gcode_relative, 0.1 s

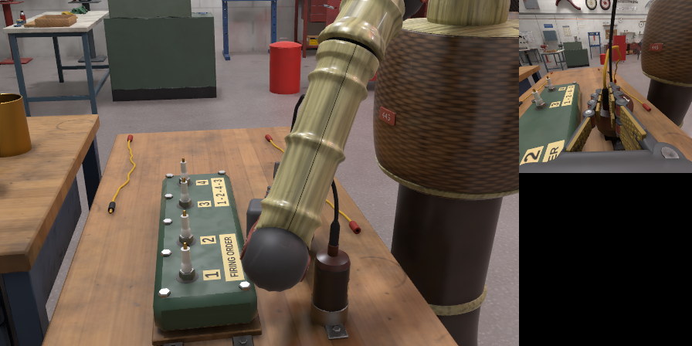R 505 162 139, -39 -91 -13, -92 40 0, 12. Base. Camera 803 908 512, -30 -87 -39, -95 32 0

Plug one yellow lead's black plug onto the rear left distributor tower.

G91 G1 X0.7 Y0.2 Z5.9 A0.0 B0.0 C0.0 S0.0
